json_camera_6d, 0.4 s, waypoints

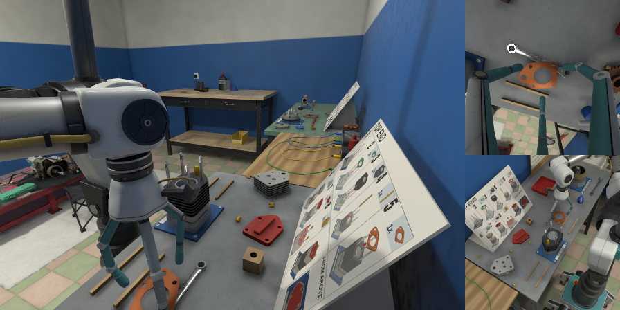R -132 217 407, 5 94 34, -53 31 -79, 97, tips 0 -55 200, 47 27 200, -47 27 200. Camera 392, -2 -93 -36
{"arm": {"position": [-0.132, 0.217, 0.407], "rotation": [0.845, 0.139, -0.517, -0.533, 0.314, -0.786], "gripper": 0.097, "thumb": [0.000, -0.055, 0.200], "index": [0.047, 0.027, 0.200], "middle": [-0.047, 0.027, 0.200]}}

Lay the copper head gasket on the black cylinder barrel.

{"arm": {"position": [-0.131, 0.245, 0.418], "rotation": [0.845, 0.127, -0.520, -0.531, 0.314, -0.787], "gripper": 0.097, "thumb": [0.000, -0.054, 0.200], "index": [0.048, 0.028, 0.200], "middle": [-0.048, 0.027, 0.200]}}
